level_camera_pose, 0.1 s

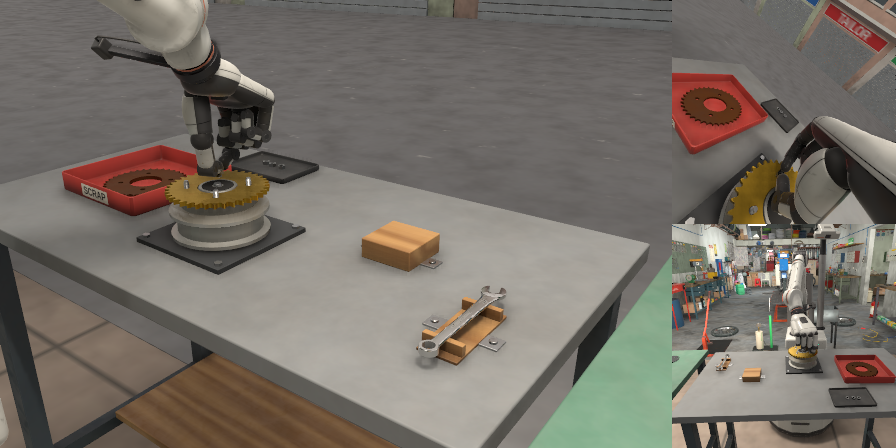R -177 321 963, -1 100 4, 34 -4 94, 0, tips 24 51 155, 26 78 157, 9 64 89, -15 61 80, -31 60 73. Base. Camera 409, -1 39 92, 100 1 0
R456580491499600504534496594000t500500500i500500500m500500500r500500500l500500500 B500500500

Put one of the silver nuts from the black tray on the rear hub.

R455581491502600503548496588000t501504498i501496498l501499501
